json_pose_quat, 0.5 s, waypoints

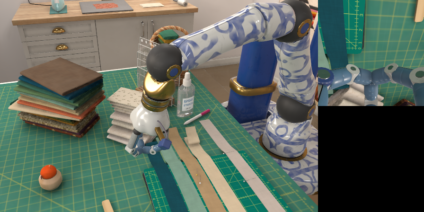R 132 -526 88, -13 -18 -97, -43 -87 22, 0, tips 0 -6 133, 7 4 133, -6 4 133. Camera 632 -639 545, -81 25 -54, 30 96 1
{"arm": {"position": [0.132, -0.526, 0.088], "rotation": [0.105, 0.967, -0.228, -0.042], "gripper": 0.000, "thumb": [0.000, -0.006, 0.133], "index": [0.007, 0.004, 0.133], "middle": [-0.006, 0.004, 0.133]}}

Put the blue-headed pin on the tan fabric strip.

{"arm": {"position": [0.148, -0.421, 0.068], "rotation": [-0.013, 0.999, -0.015, -0.040], "thumb": [0.000, 0.001, 0.128], "index": [-0.002, -0.002, 0.126], "middle": [0.003, -0.002, 0.125]}}
